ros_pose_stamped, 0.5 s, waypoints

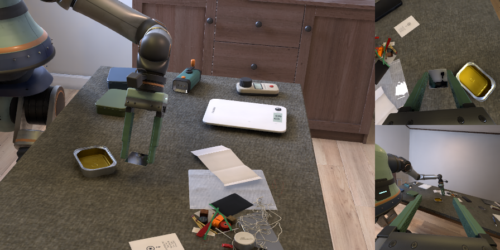R 441 -80 307, -26 96 -7, 96 27 8, 80. L 394 537 60, 43 -6 -90, -13 -99 1, 48. Camera 1333 737 595, -90 -9 -43, -13 99 5
right_pose: {position: {x: 0.4411, y: -0.0804, z: 0.3071}, orientation: {x: -0.421, y: -0.598, z: -0.436, w: 0.525}}
right_gripper: {position: 0.0800}
left_pose: {position: {x: 0.3942, y: 0.5367, z: 0.0597}, orientation: {x: 0.973, y: -0.061, z: 0.222, w: 0.017}}
left_gripper: {position: 0.0477}

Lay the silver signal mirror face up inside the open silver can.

right_pose: {position: {x: 0.4411, y: -0.0804, z: 0.3067}, orientation: {x: -0.421, y: -0.598, z: -0.436, w: 0.525}}
left_pose: {position: {x: 0.3665, y: 0.4506, z: 0.0615}, orientation: {x: 0.915, y: -0.336, z: 0.209, w: 0.084}}
left_gripper: {position: 0.0388}
